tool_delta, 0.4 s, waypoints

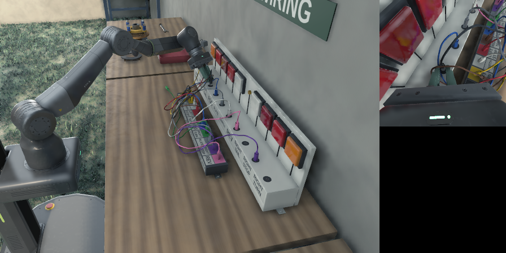R 95 623 1268, 46 74 -50, -74 0 -68, 14. Base. Camera 1520, 0 58 82, 100 0 0

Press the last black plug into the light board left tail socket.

R490500510500500500487
